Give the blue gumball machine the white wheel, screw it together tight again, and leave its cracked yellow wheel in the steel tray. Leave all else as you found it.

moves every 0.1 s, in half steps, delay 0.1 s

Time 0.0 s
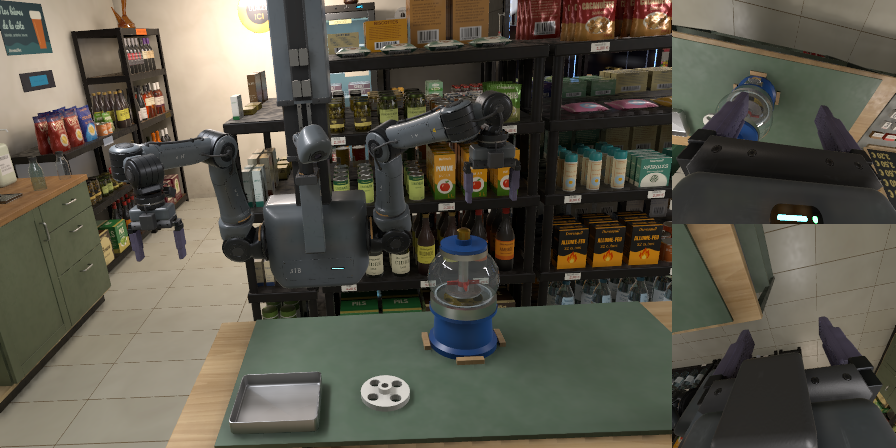C520 R386624539500600500400500503094e411573611 L587604545500600500600500497094e532575602

hold
R500498500 L500498500
R500490500e500490500 L500490500e500490500
R500482500e503480500 L500482500e500480500
R500474500e504472498 L500474500e501470501
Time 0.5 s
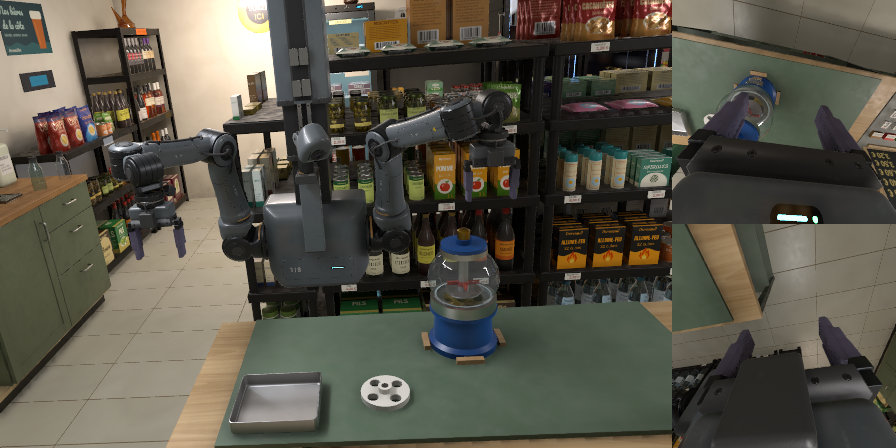C520 R386622539500600500400500503094e411571611 L587601545500600500600500497094e532573602

R500466500e501466499 L500466500e501464501
R500456500e493460502 L500456500e499460499
R500450500e483458503 L500450500e498460496
R500450500e487458502 L500450500e498460496
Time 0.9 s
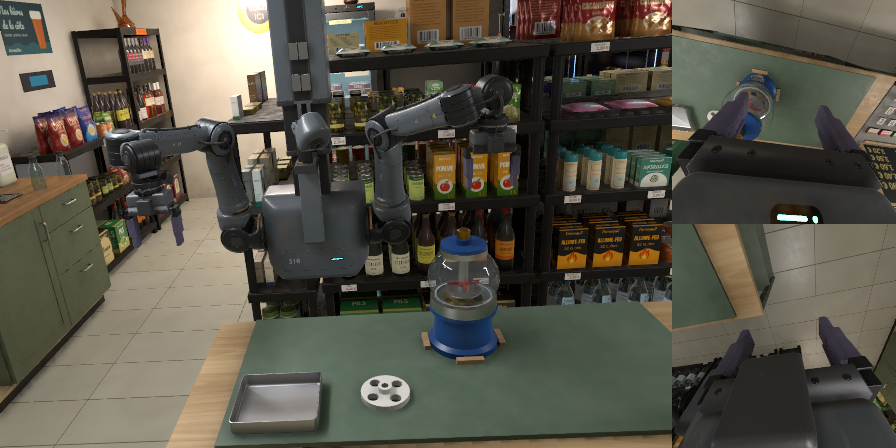C520 R386614539500600500400500503094e410565611 L587593545500600500600500497094e532567602

R499454499e497458500 L500454500e500458497
R501458499e501458499 L500458500e500458500
R500456500e503458500 L500458500e500458500
R500454500e501458501 L500456500e500458500
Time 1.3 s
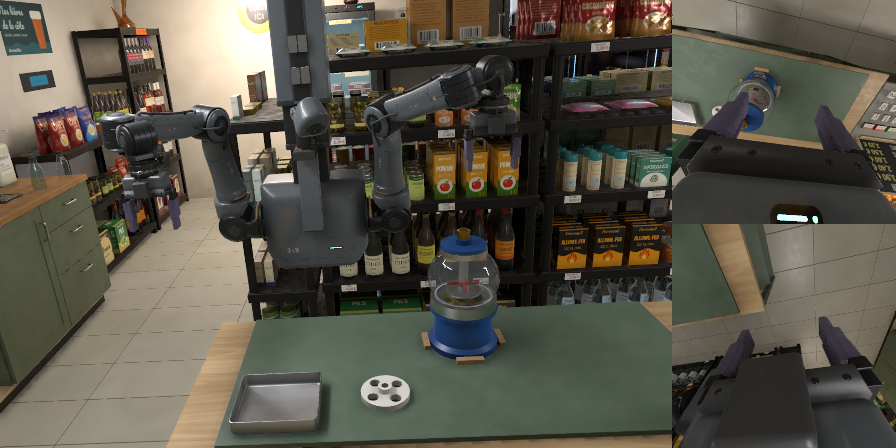C520 R386603539500600500400500503094e409553611 L587582546500600500600500497094e531555601

R500456500e501456499 L500456500e501456501
R500458500e501458499 L500456500e501456501
R500456500e501458501 L500456500e500458500
R501456499e501458501 L500456500e500458500
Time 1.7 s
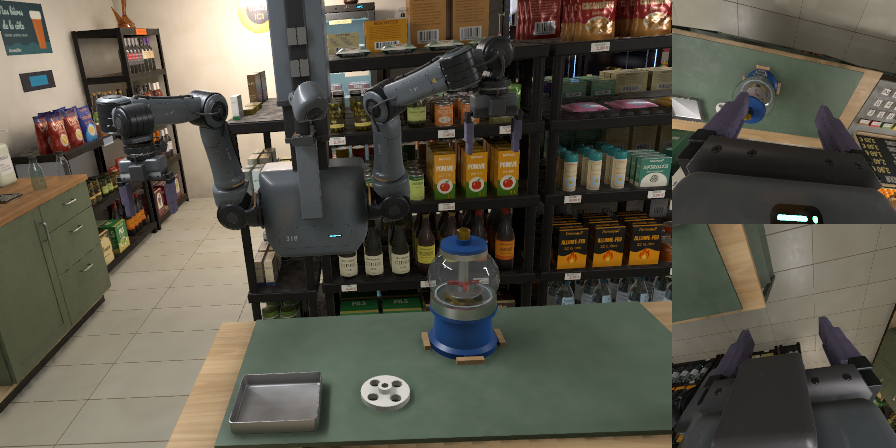C520 R386593539500600500400500503094e409543611 L587572546500600500600500497094e531545601

R501456499e501458501 L500458500e500458500
R500456500e500458500 L500458500e501458501
R500456500e500458500 L500456500e501456501
R500456500e500458500 L500456500e501456501
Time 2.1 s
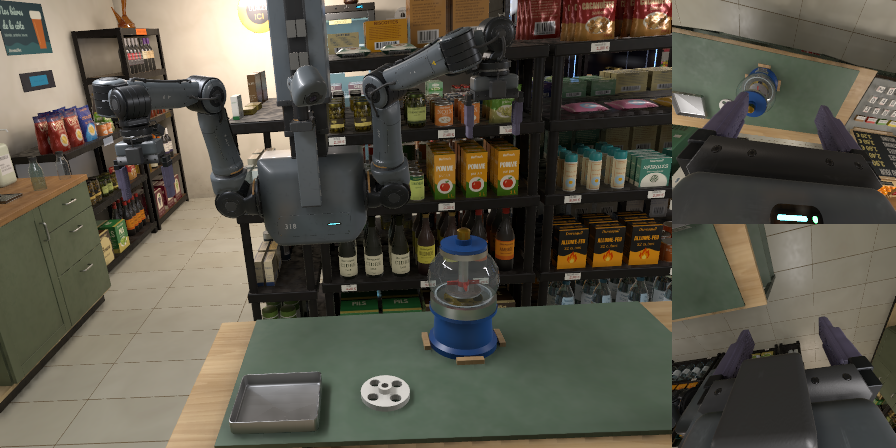C520 R386583539500600500400500503094e409533611 L587562546500600500600500497094e531535601

R500454500e501456501 L500456500e500458500
R500456500e500458500 L500458500e501456501
R500458500e500458500 L500458500e501456501
R500458500e500458500 L500458500e500458500
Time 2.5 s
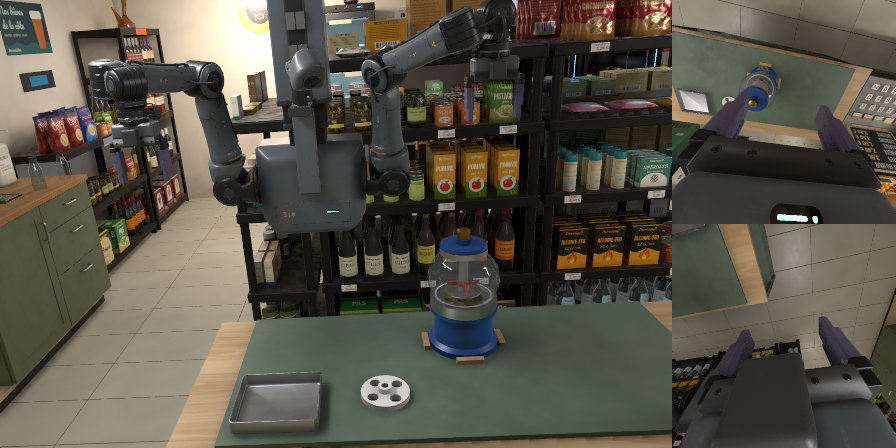C520 R386573539500600500400500503094e409523611 L587553546500600500600500497094e531525602

R500458500e500458500 L500456500e500458500
R500456500e500458500 L500456500e500458500
R500456500e500458500 L500456500e500458500
R500460500e504458501 L500462500e501456501
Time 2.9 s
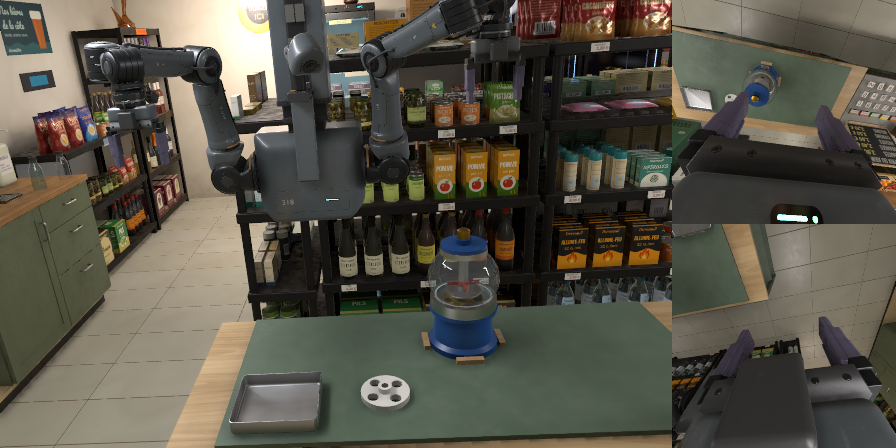C520 R386564539500600500400500503094e409514611 L587543546500600500600500497094e531516601

R500470500e517460497 L500470500e503458506
R500478500e518470495 L500478500e502466504
R500486500e508484497 L500486500e501482501
hold
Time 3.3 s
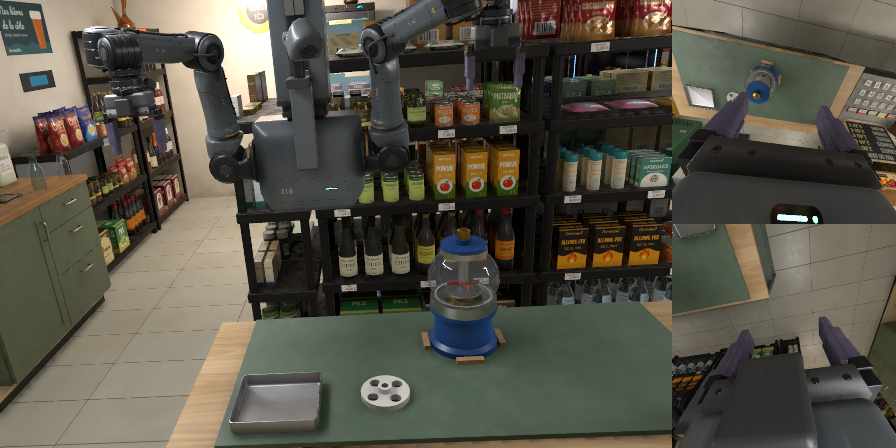C520 R386559539500600500400500503094e411508611 L587538545500600500600500497094e532509602

L500498500
hold
hold
hold
R500500500 B501499495
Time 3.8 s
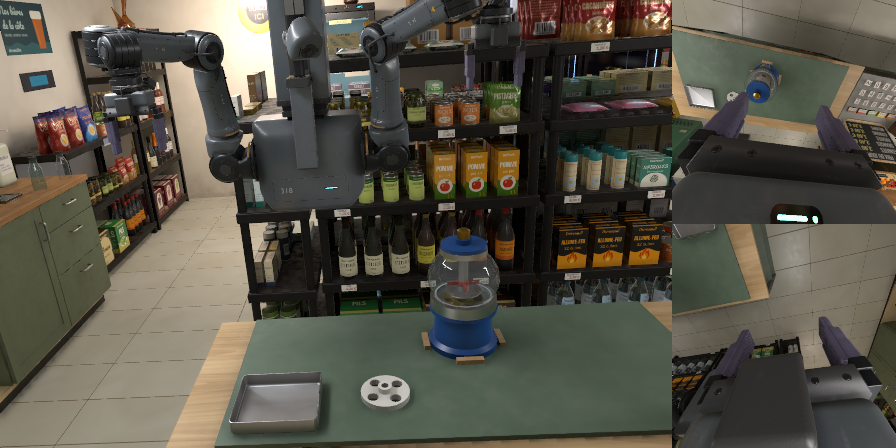C520 R386558539500600500400500503094e411507610 L587538545500600500600500497094e532509602

B502497484
B504494469
B505490455
B506488444
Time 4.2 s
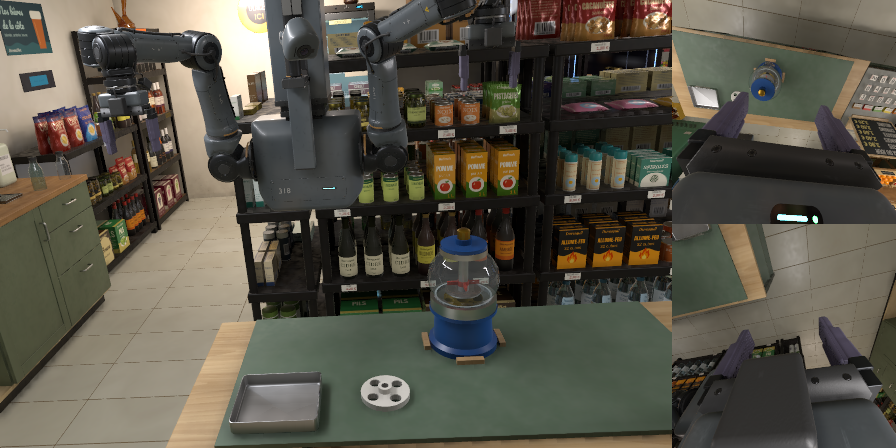C520 R380559543500600500400500508094e409507613 L581538539500600500600500492094e528509599

B507487436
B508486431
B509485429
B509485430
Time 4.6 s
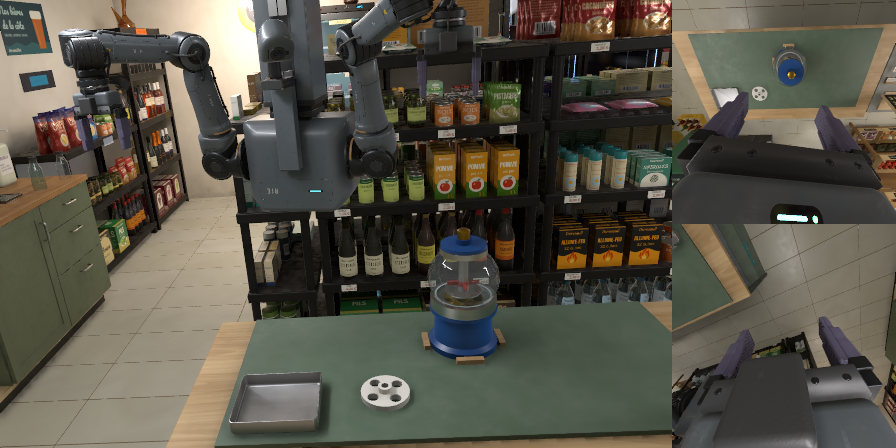C520 R356558560500600500404500526094e398507623 L553538518500600500596500473094e513509587

B508486434
B506487441
R500500500 B505490451
B504493464
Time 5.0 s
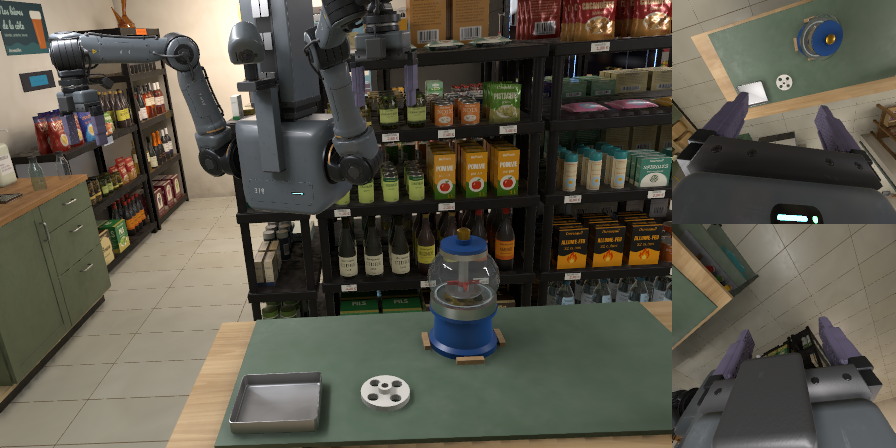C520 R335558583500600500411500545094e389507636 L520538502500600500589500455094e494509577

B503496478
hold
hold
hold
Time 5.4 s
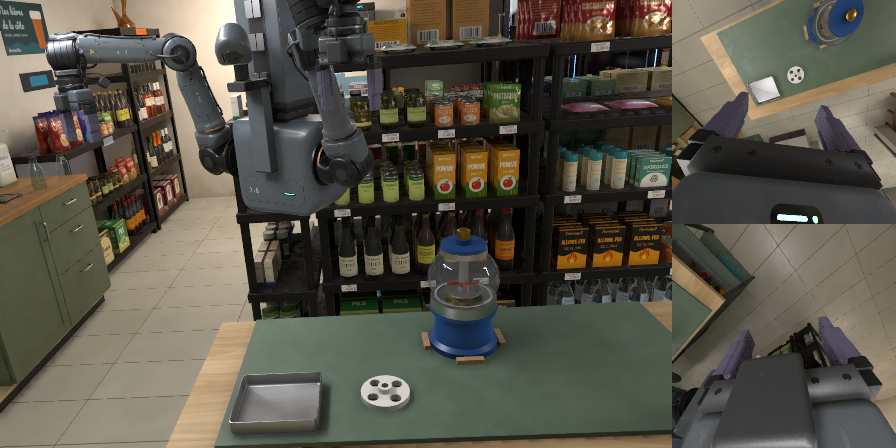C520 R329558592500600500415500552094e386507642 L507538498500600500585500448094e487509575

hold
hold
hold
L503500500500502500500
L508502500501506499500
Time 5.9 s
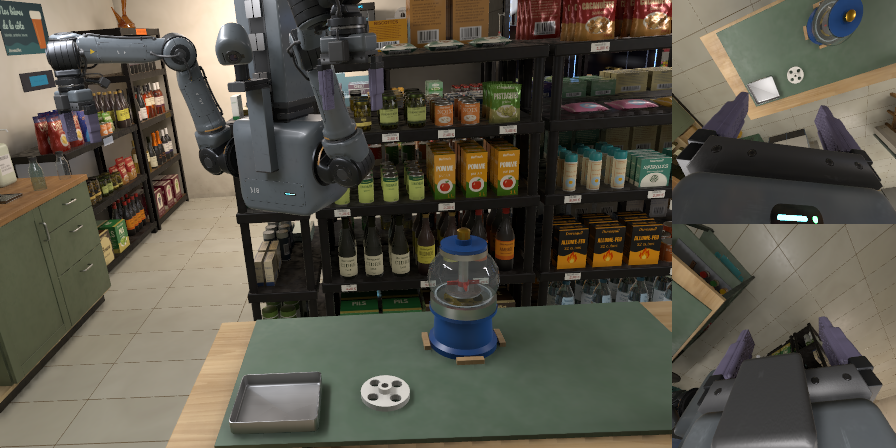C520 R329558592500600500414500552094e386507641 L507538498500600500585500448094e487509575

L514506500503514497500
L523510499504520496500
L530512500505526494500e500502494
L537512499507534493500e498502493
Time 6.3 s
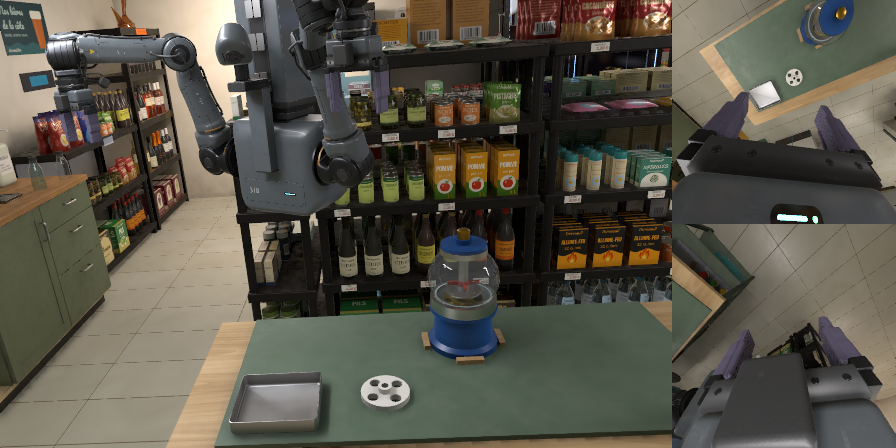C520 R329558592500600500414500552094e386507641 L511539498503600502578499438094e488509575

L542516499508542491500e503502494
L548520498511546491500e504500496
L552522500512552493500e504502493
L558522500514558494500e505502491
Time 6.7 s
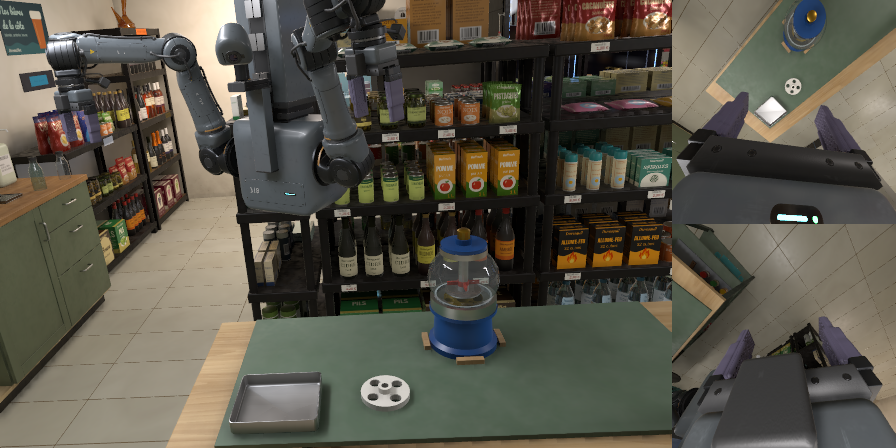C520 R329558592500600500414500552094e386507642 L523544498511599508549501413094e489509573

L562526501517564494500e505502491
L565528501518568495500e507500493
L565532501520572497500e507500493
L565534504523576499500e507502493
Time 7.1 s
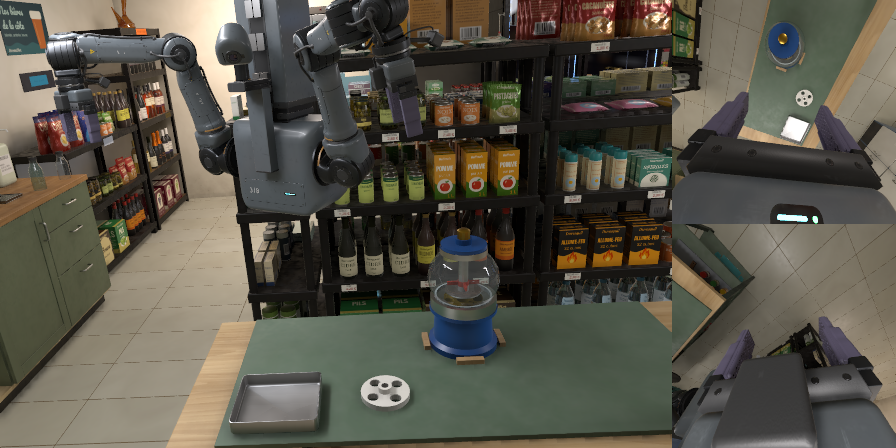C520 R329558592500600500414500552094e386507641 L537550498520597514500514401094e490509571

L564536505524580503500e508502491
L564538505524582506500
L561542505524584506500
L557544507524586509500
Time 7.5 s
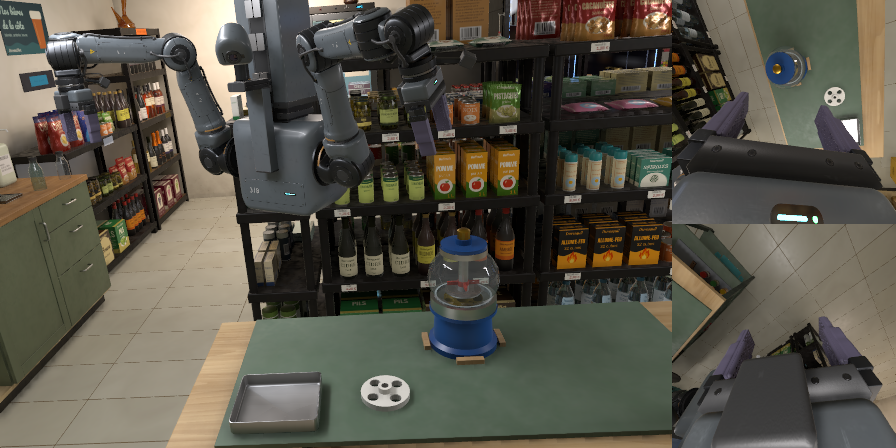C520 R329558592500600500414500552094e386507642 L551559499526595517442530425094e492510568

L554546510526588513500
L549546513525588515500
L541548511523588516500
L534550513522586518500e512502493
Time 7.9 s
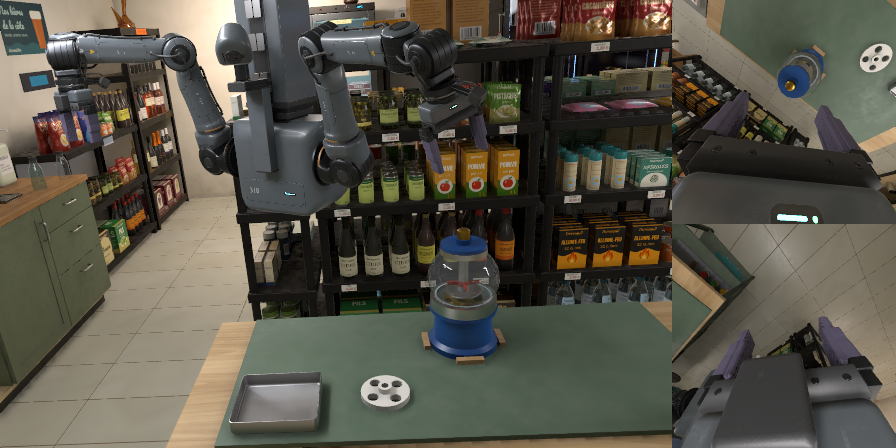C520 R329558592500600500414500552094e386507641 L561569502528595517406530484094e494511566

L530550515520584519500e513500495
L523546516516582521500e511500494
L518544516513580521500
L512544517511578521500
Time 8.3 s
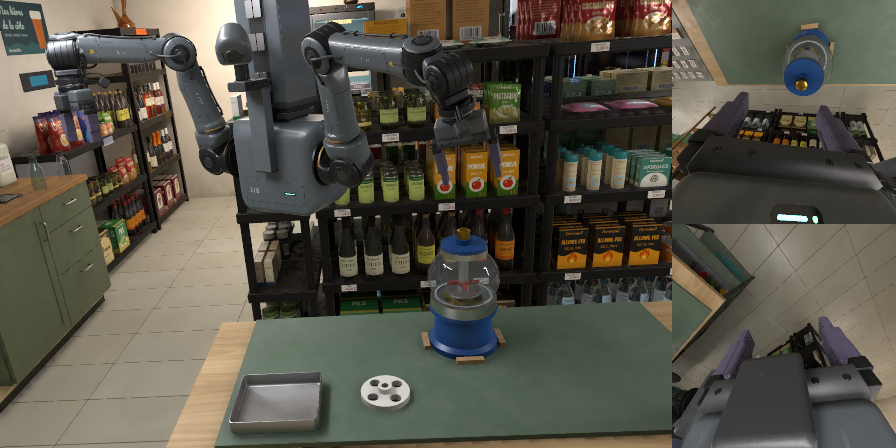C520 R329558592500600500414500552094e386507641 L566579505523596514410516540094e496511565

L506542517509574520500
L502538516506568520500
L499532516505562518500
L496528516501558517500
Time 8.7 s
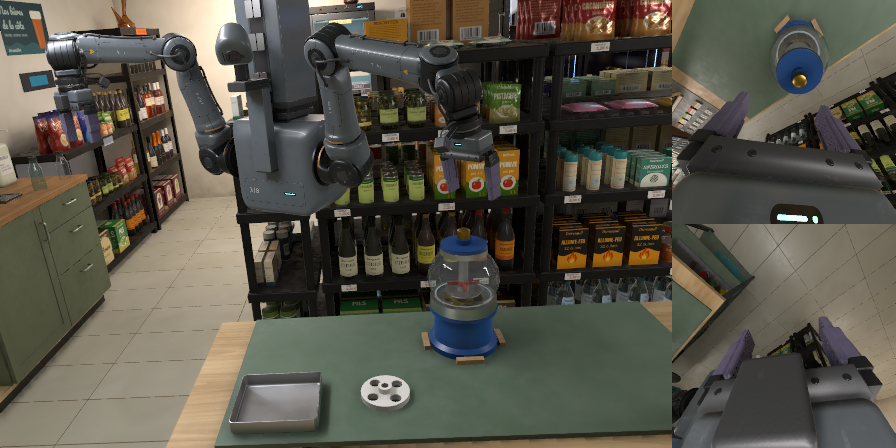C520 R329558592500600500414500552094e386507641 L568588508515598509443501582094e497512563

L493526513499554516500
L492524512498548514500
L490520510499542513500
L492514509498536511500
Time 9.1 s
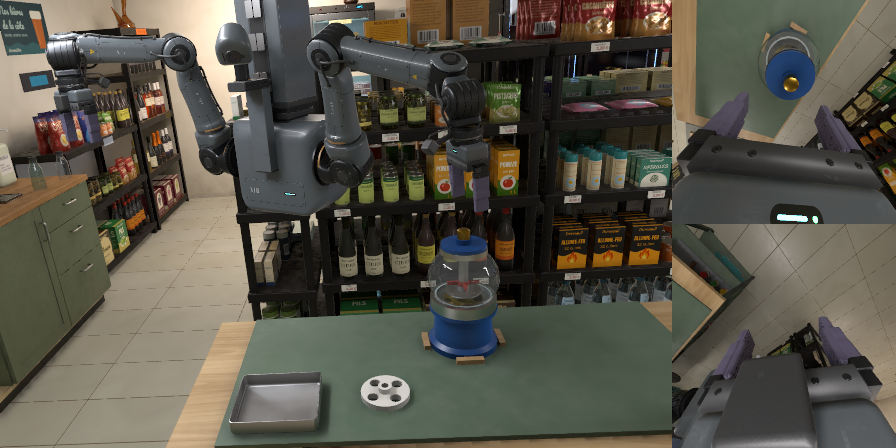C520 R329558592500600500414500552094e386507641 L566593511506600504480498598094e499512562

L492512506497530509500
L492508506497522506500
L495506506496516504500e498504496
L497504503497510503500e500504494
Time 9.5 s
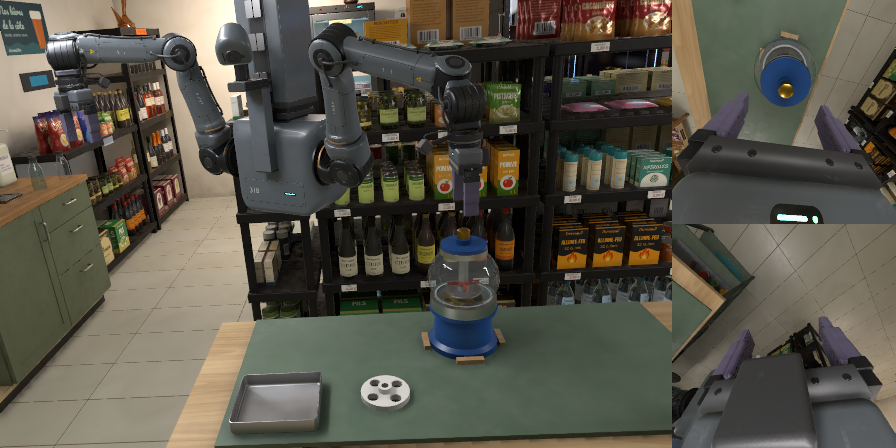C520 R329558592500600500414500552094e386507642 L564596513501600500502500600094e500512561

hold
hold
L500502500500500500460
L500516503500500500460
L500534506501500501460
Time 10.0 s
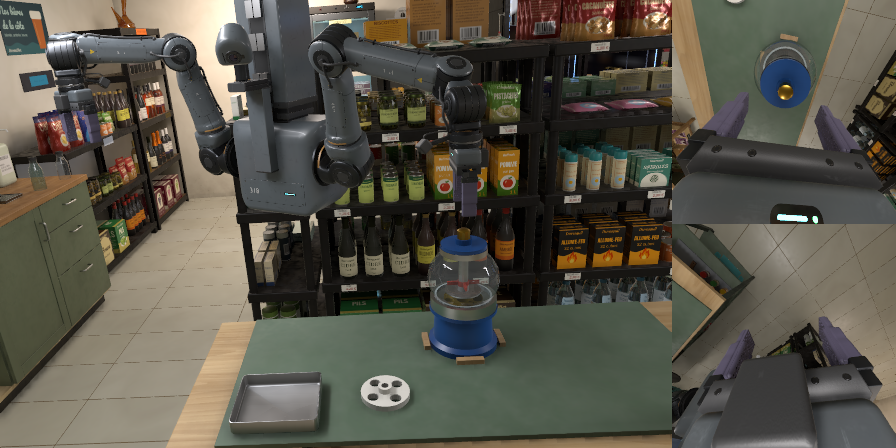C520 R329558592500600500414500552094e386507642 L564597513500600500504500600094e499513560

L500552503501500501460
L500560500500500500460
L499550501
L500534500
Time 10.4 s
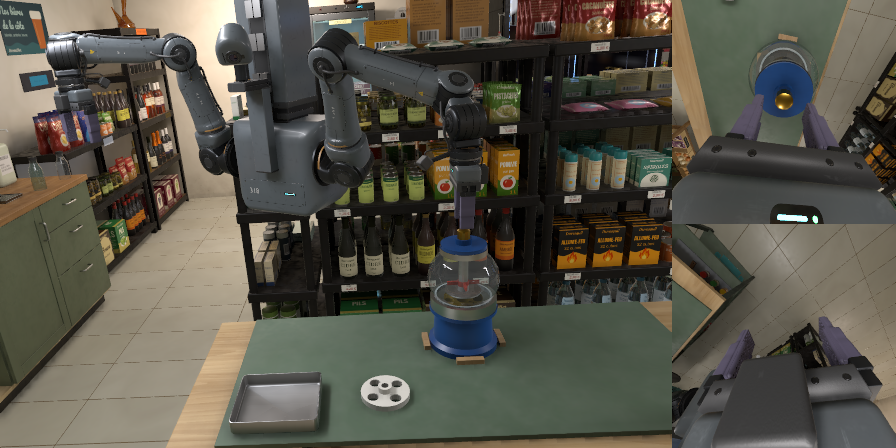C520 R329558592500600500414500552094e386507642 L564608513500600501504500600053e499516554

L501522499
L500514500
L500508500
L500506500500500500480
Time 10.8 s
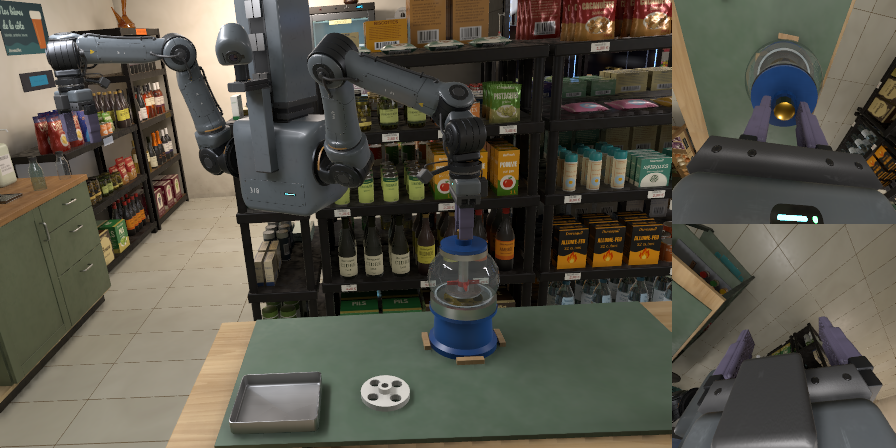C520 R329558592500600500414500552094e386507642 L564612513500600500504500600037e499518552

L500502500500496500500
L500502500500492500500
hold
hold
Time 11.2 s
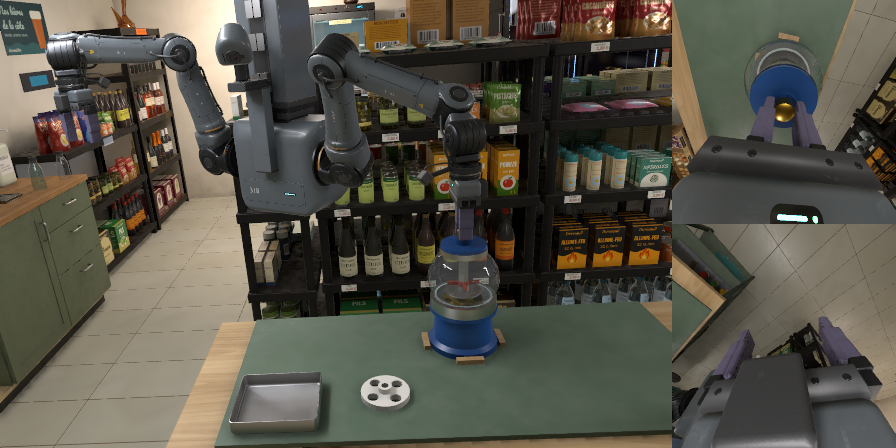C520 R329558592500600500414500552094e386507642 L564613513500600501502499600027e499518552

L500502500500454500500e510488518
L500502500500406500500
L500500500499392499500
L499500499499390499500
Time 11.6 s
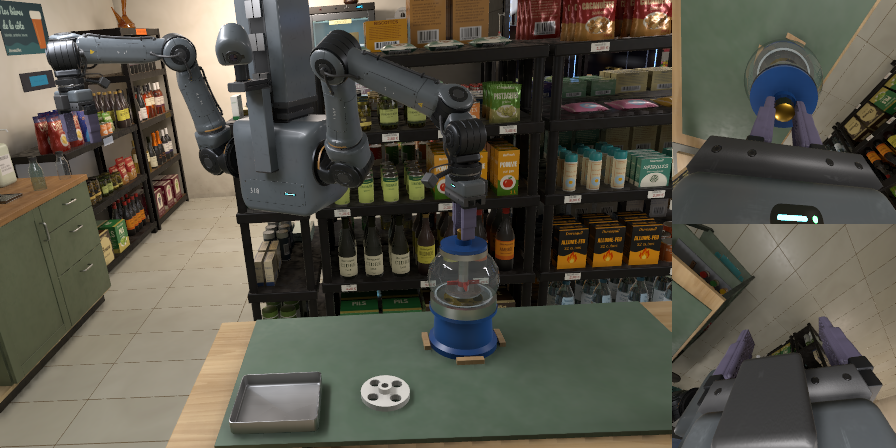C520 R329558592500600500414500552094e386507642 L564613514500600501458499591027e502515556

L499500499499390499500e510490515
L499502499499390499500e503496503
L501502499499390499500e501498501
L501500499499392499500e496502499
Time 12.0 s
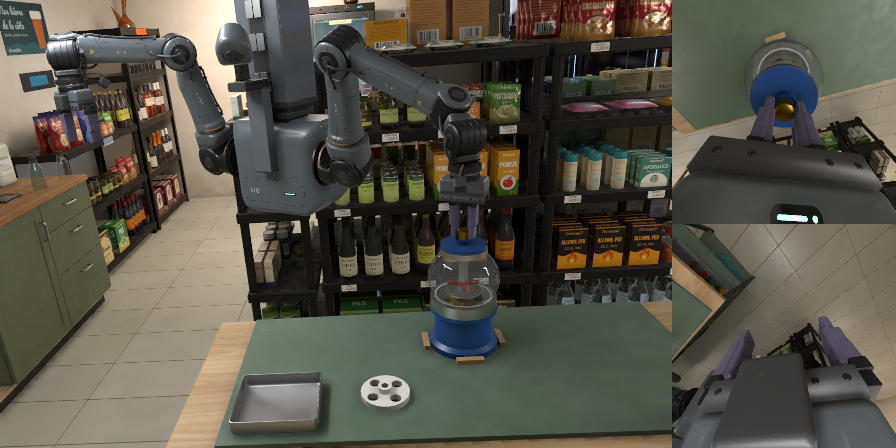C520 R329558592500600500414500552094e386507641 L564613514500600500408499539027e503513558

L501500499499390499500e497502500
L501500499499390499500e497500500
L501500499500390497500e494500497
L501500499500390497500e497500500
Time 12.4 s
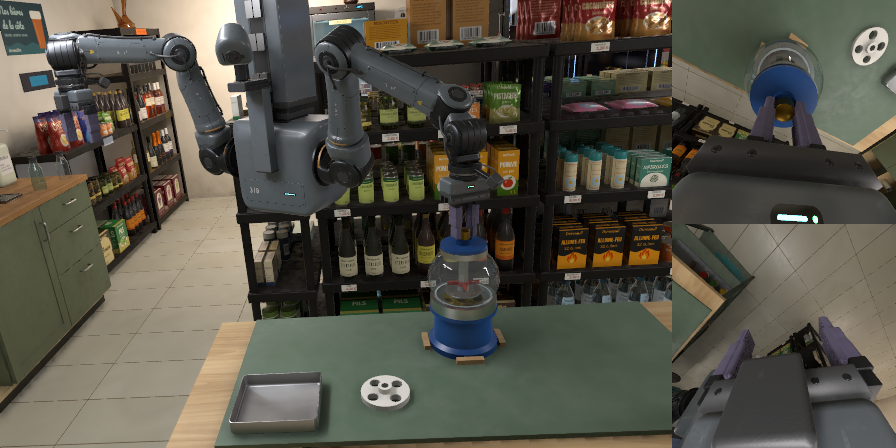C520 R329558592500600500414500552094e386507641 L564613514499600500414499449027e503513558

L501500499500392497500e494502497
L501500499500392497500e496502499
L501500499500390497500e497502497
L501500499501390499500e496502496
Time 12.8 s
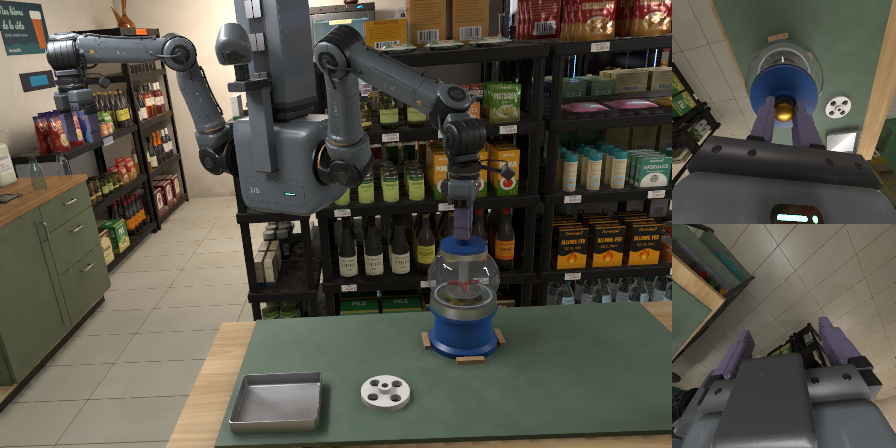C520 R329558592500600500414500552094e386507641 L564613513500600500470500405027e503513559

L501500499500390500500e499500499
L501500499500390500500e497502497
L503500500501390499500e500500500
L501500501501392499500e500500500
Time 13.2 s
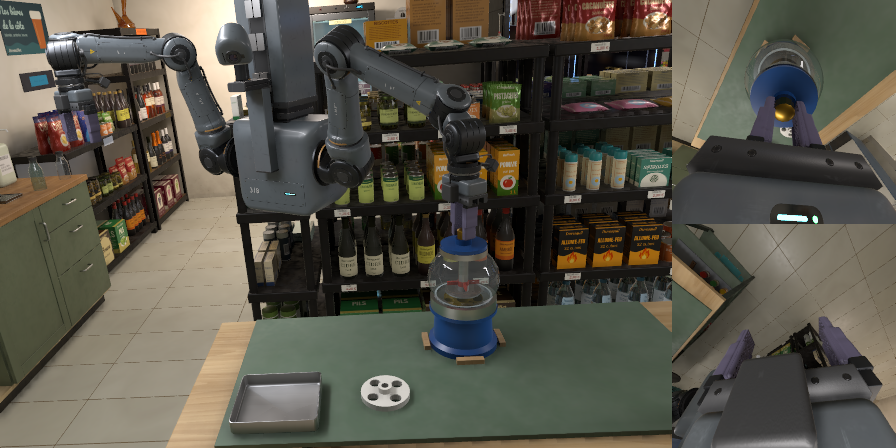C520 R329558592500600500414500552094e386507642 L564613513500600500551500414027e503513558

L500500500500390500500
L500500500500398500510
L500500500500436500500
hold
